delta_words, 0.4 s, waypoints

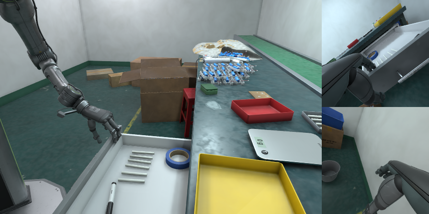R -558 230 -93, 0 100 0, 57 0 -82, 114, tips 18 -13 147, 25 124 148, 5 125 149, -15 125 145, -33 123 122. L -243 504 773, 25 97 -7, -93 26 26, 68, tips 18 -13 148, 28 -98 149, 8 -98 149, -12 -48 79, -25 -46 71. Camera 1143, -1 41 91, 100 1 0

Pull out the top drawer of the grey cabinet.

R right 0 tipaway 0 L right 5 up 38 near 1 close 10t500495500i500505500m500505500r500500500l500500500
